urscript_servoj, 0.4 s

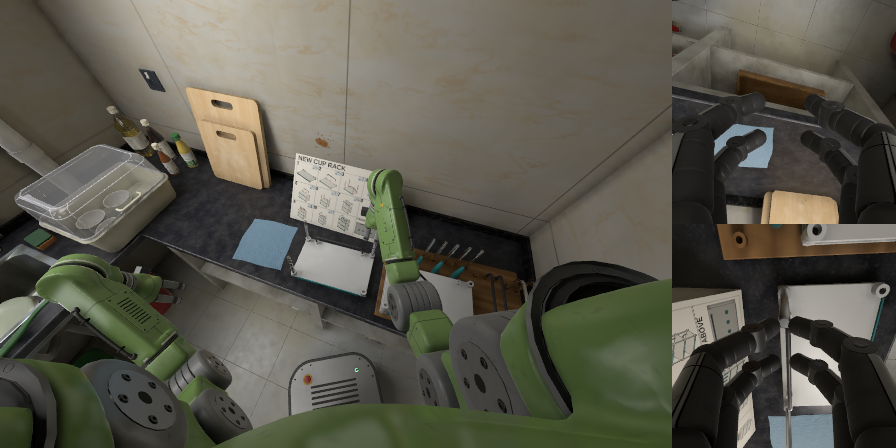R joints 2 -4 51 64 122 145 -33, 515 -211 178, 0 0 -100, -90 44 0, 6, tips 19 -10 147, 18 12 147, -18 12 147, -18 -11 147. L joints 44 -10 40 93 126 156 -30, 397 436 205, 22 -6 -97, 26 96 0, 32, tips 18 24 146, 18 -24 147, -18 -24 147, -18 24 147. Torso joints 800. Base. Camera 105 -11 858, 57 -9 -81, -16 -99 0
servoj([0.0306, -0.0698, 0.8966, 1.1151, 2.1307, 2.5305, -0.5819]) # right
rq_move(243) # right
set_thumb([0.019, -0.010, 0.147]) # right
set_index([0.018, 0.012, 0.147]) # right
set_middle([-0.018, 0.012, 0.147]) # right
set_ring([-0.018, -0.011, 0.147]) # right
servoj([0.7695, -0.1717, 0.7007, 1.6167, 2.1945, 2.7177, -0.5225]) # left
rq_move(191) # left
set_thumb([0.018, 0.024, 0.146]) # left
set_index([0.018, -0.024, 0.147]) # left
set_middle([-0.018, -0.024, 0.147]) # left
set_ring([-0.018, 0.024, 0.147]) # left
set_torso([0.800])
set_base([0.000, 0.000, 0.0000])

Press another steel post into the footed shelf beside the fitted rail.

servoj([0.0315, -0.0632, 0.8687, 1.1236, 2.1512, 2.5043, -0.5624]) # right
rq_move(255) # right
set_thumb([0.019, -0.001, 0.144]) # right
set_index([0.018, -0.002, 0.143]) # right
set_middle([-0.018, 0.000, 0.143]) # right
set_ring([-0.018, 0.001, 0.143]) # right
servoj([0.7687, -0.1710, 0.7002, 1.6164, 2.1943, 2.7174, -0.5217]) # left
set_thumb([0.018, 0.024, 0.147]) # left
